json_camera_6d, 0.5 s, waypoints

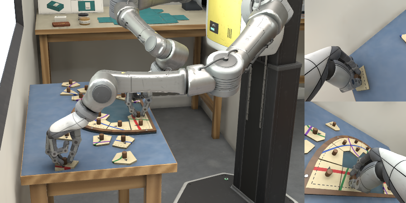R -44 35 1693, -1 93 37, -98 -9 18, 7, tips 17 40 134, 25 64 135, 7 62 136, -11 45 65. L -240 156 1395, -1 93 37, 100 -3 9, 8, tips 17 -39 134, 25 -64 135, 7 -61 136, -11 -43 69. Base. Camera 679, 1 -93 -36
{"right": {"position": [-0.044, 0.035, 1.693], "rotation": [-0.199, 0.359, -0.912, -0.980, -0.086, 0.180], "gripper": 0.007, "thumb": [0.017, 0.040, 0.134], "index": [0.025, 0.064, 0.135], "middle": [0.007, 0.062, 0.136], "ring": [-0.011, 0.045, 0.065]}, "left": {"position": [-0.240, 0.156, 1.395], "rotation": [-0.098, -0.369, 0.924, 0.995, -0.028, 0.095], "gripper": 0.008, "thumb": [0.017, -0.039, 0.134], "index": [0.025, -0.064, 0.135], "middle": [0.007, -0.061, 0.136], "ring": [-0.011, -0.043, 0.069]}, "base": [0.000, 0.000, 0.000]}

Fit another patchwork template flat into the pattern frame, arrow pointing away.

{"right": {"position": [-0.043, 0.035, 1.693], "rotation": [-0.199, 0.359, -0.912, -0.980, -0.086, 0.180], "gripper": 0.004, "thumb": [0.017, 0.041, 0.134], "index": [0.024, 0.063, 0.134], "middle": [0.007, 0.061, 0.136], "ring": [-0.011, 0.045, 0.065]}, "left": {"position": [-0.240, 0.149, 1.393], "rotation": [-0.098, -0.363, 0.927, 0.995, -0.026, 0.095], "gripper": 0.000, "thumb": [0.016, -0.043, 0.133], "index": [0.025, -0.061, 0.134], "middle": [0.007, -0.058, 0.135], "ring": [-0.011, -0.044, 0.066]}, "base": [0.000, 0.000, 0.000]}
